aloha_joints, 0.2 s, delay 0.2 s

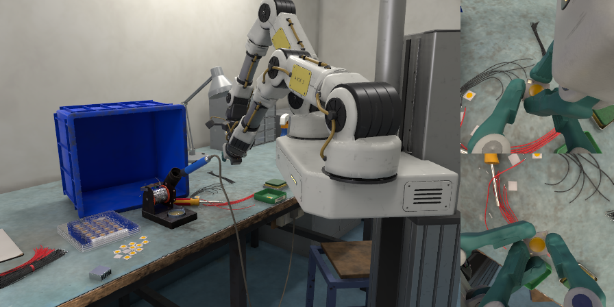R joints 63 28 4 122 14 28 -81, 269 -470 155, 16 3 -99, 17 -99 0, 19. L joints -73 67 -7 70 -31 -22 31, 269 -458 149, 15 -86 -49, -98 -18 0, 26. Torso joints 686. Camera 313 835 465, -3 -97 -23, -100 4 -2
[-1.282, 1.173, -0.122, 1.222, -0.548, -0.378, 0.537, 0.36, 1.094, 0.482, 0.073, 2.127, 0.246, 0.491, -1.416, 0.26, 0.686]

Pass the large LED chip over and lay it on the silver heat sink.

[-1.283, 1.175, -0.121, 1.221, -0.547, -0.379, 0.537, 0.31, 1.094, 0.479, 0.073, 2.127, 0.246, 0.493, -1.416, 0.42, 0.686]
